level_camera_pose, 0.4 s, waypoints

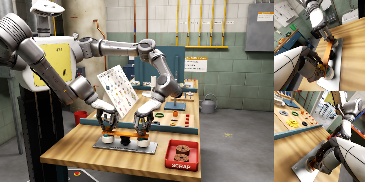R -141 454 1032, 0 100 1, 100 0 7, 17, tips 16 32 134, 26 66 135, 6 66 135, -11 46 60. L 28 455 992, 1 100 0, 87 0 49, 17, tips 16 -36 133, 26 -71 135, 5 -67 135, -11 -46 60. Base. Camera 1324, 0 26 96, 100 1 0
R465614508500600501600500507017t500500500i500500500m500500500r500500500 L507614498501600500587500549017t500500500i500500500m500500500r500500500 B500500500

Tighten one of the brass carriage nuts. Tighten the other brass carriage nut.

R465614508500600500566500425002t502529489i498488496m500487494 L506614498500600500592500460001t504467485i498513496m500518491r500499500
